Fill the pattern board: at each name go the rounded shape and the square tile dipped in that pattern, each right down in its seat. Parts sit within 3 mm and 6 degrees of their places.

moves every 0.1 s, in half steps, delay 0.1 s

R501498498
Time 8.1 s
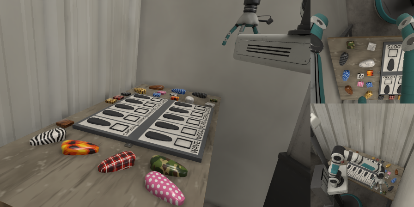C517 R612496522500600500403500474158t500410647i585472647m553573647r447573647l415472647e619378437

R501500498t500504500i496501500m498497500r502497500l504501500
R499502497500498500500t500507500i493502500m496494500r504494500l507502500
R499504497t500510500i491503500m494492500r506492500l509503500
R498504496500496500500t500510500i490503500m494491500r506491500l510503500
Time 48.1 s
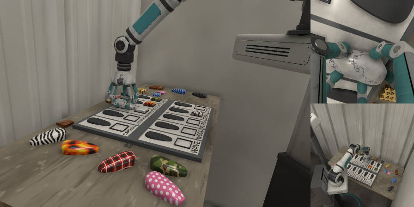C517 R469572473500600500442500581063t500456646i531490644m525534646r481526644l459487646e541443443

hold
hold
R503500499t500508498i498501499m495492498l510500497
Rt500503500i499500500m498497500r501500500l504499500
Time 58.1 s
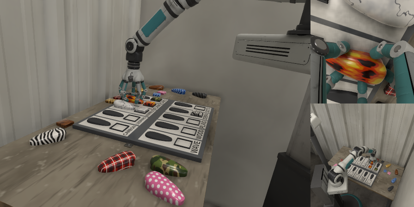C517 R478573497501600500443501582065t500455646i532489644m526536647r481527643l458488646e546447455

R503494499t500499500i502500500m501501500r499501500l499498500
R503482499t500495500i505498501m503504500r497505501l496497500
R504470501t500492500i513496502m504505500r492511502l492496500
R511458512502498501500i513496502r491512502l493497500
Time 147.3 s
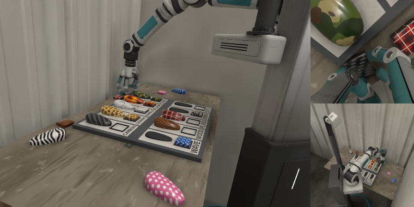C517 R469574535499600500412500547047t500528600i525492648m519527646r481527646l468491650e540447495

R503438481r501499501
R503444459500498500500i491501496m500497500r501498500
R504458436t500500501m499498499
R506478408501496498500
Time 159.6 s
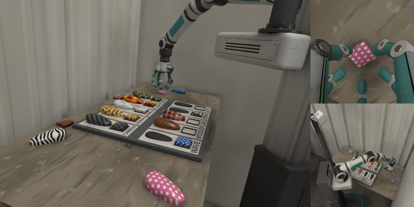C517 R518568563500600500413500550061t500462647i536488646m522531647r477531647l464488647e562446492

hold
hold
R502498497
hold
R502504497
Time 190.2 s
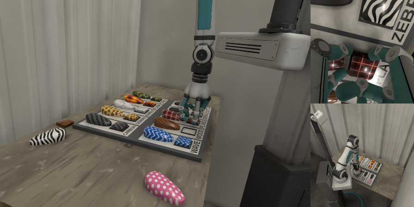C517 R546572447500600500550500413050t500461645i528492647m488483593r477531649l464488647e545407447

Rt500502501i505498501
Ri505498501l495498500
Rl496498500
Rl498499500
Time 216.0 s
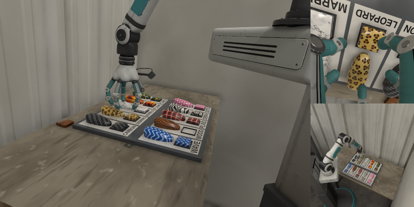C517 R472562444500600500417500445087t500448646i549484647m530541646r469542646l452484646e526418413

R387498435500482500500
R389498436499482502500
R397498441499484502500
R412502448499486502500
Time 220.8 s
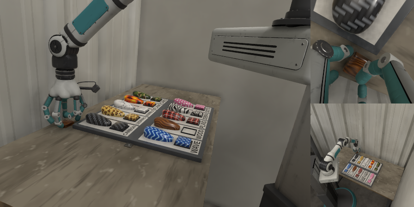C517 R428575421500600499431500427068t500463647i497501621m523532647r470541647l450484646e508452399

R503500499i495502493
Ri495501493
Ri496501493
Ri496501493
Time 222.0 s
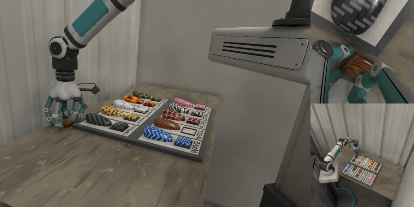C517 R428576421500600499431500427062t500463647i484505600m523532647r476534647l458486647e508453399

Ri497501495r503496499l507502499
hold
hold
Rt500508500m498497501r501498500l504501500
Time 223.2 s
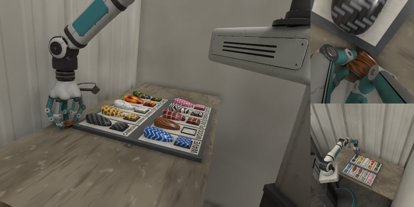C517 R428576421500600499431500427047t500472647i480506593m518526649r480528647l469490647e508453399

hold
hold
hold
R504484498
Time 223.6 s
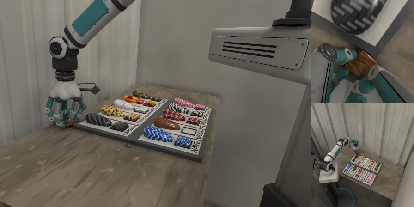C517 R428576421500600499431500427046t500471646i480506593m518525649r480527647l469490647e508453399

R504468498
R507448497
R516436498
R534436499500498500500
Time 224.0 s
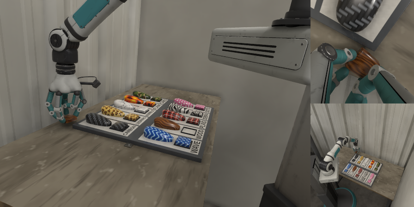C517 R429568421500600499431500427046t500471646i480506593m518525649r480527647l469490647e508447399

R558448500
R585468499500498500500
R605484501
R623494500500498500500
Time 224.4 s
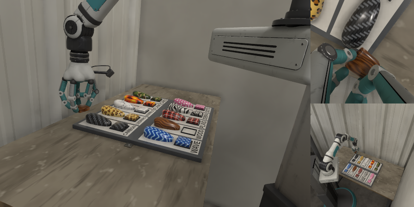C517 R443559421500600500432500426046t500471646i480506593m518525649r480527647l469490647e514429399

R633498499501496498500
R637500500501496498500
R635498499
R635498499498498499500
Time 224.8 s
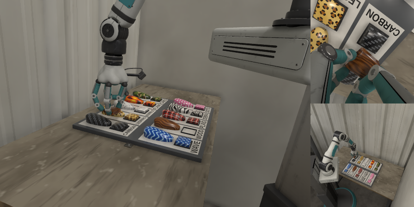C517 R474559422499600500434500425046t500471646i480506593m518525649r480527647l469490647e526410401

R635498499499496497500
R635498499501496498500
R635498499
R635498499500498500500
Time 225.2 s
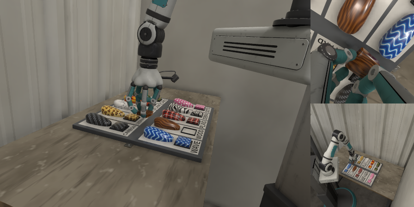C517 R499559422500600500436500423046t500471646i480506593m518525649r480527647l469490647e533403404

R633500499498496499500
R620506501499496497500
R604516499
R580530498501498498500
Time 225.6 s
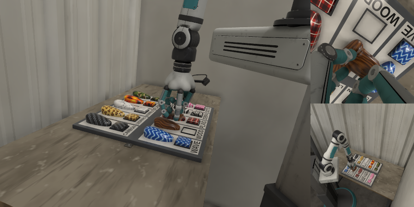C517 R526560422500600500438500422046t500471646i480506593m518525649r480527647l469490647e542398409

R559540498
R534538499
R514530500
R504516501
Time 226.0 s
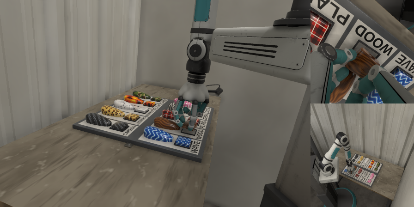C517 R537568422500600500438500421046t500471646i480506593m518525649r480527647l469490647e542403417

hold
hold
hold
R501500498500488500500
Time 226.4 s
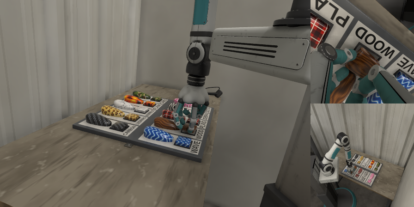C517 R537570422501600500438500421046t500471646i480506593m518525649r480527647l469490647e541405419

R501502498500478500500
R503504499500478500500
R504506498500486500500
R504506498500492500500
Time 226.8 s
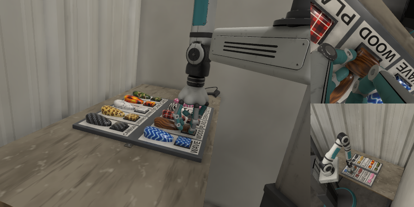C517 R537571422501600500449500414046t500471646i480506593m518525649r480527647l469490647e540406419

R501504498
hold
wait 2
Rt500493500m503504500r497504500l495498500
Rt500494498m502503499r498503499
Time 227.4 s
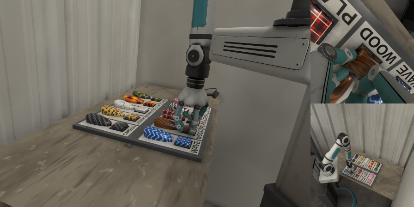C517 R537572422501600500451500413046t500471646i480506593m518525649r480527647l469490647e539407420

Rr498503499l495498500
Rt500493500m502503499r497504500l495499500
Rt500495501m503503499r496505500
Rt500497502m503503499
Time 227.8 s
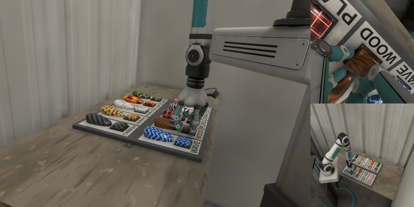C517 R537572422501600500451500413055t500465644i480506593m520528648r478530646l464488647e539407420

Rm503503499r498503500
Rm502503499
hold
Rm501502500
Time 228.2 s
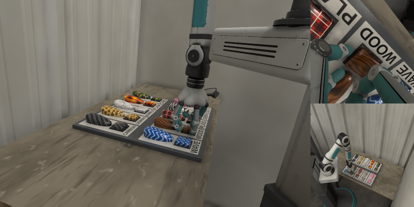C517 R537572422501600500451500413064t500461646i480506593m523532647r475534646l461488647e539407420

hold
hold
R503490499
R503478499
R504468498
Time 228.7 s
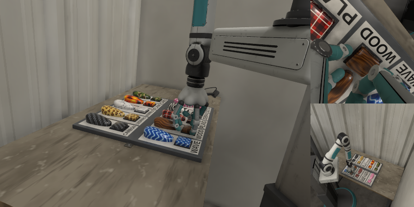C517 R537570422501600500451500413065t500461646i480506593m524533647r475534646l461488647e541405419

R504464498
R501474498
hold
hold
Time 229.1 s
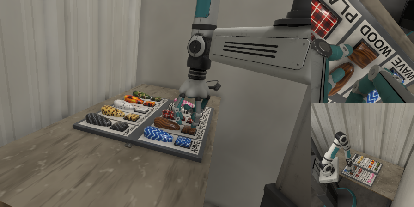C517 R537565422501600500451500413065t500461646i480506593m524533647r475534646l461488647e544401416

R503500499
R503496499t500499500i510497521m499499500r502498500l501500500
R502484501t500496500i549484550m502502500r500501500l498499500
R498466503t500492500i560481550m504505500r498504500l495498500
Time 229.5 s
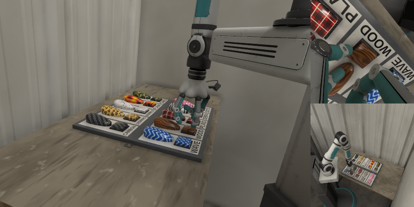C517 R537564422501600499451500413064t500461646i483505603m524532647r475534646l461488647e544400416

R493444507t500490500i556482533m506508500r495507500l491497500
R489426509t500490500i538488511m506508500r494508500l491497500
R488418511r496505500l493498500
R488422511
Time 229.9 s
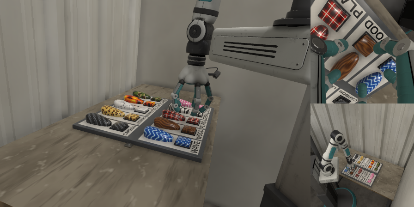C517 R534549424501600500451500413085t500449646i546485647m530541647r470541646l452485647e555388406

R489440509
R494458506
R498478503
hold
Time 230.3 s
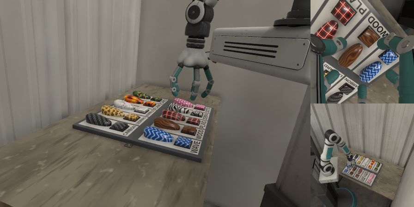C517 R532540425501600500451500413087t500448646i549484647m531542647r470542646l451484647e562383401

hold
hold
hold
hold
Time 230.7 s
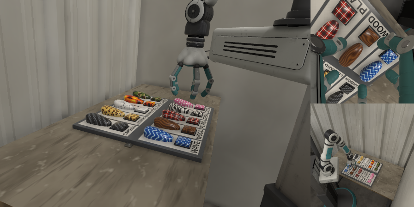C517 R532540426501600500451500413087t500448646i549484647m531542647r470542646l451484647e562383400

hold
hold
hold
hold
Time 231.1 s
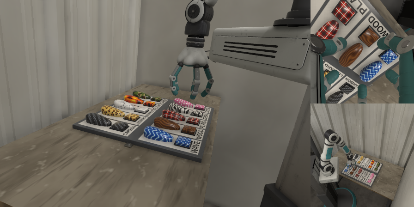C517 R532540426501600500451500413087t500448646i549484647m531542647r470542646l451484647e562383400

hold
hold
hold
hold
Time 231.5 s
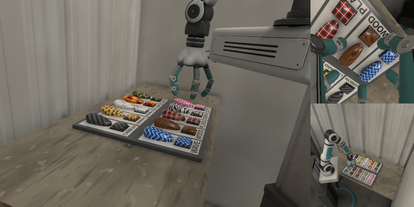C517 R532540426501600500451500413087t500448646i549484647m531542647r470542646l451484647e562383400

done
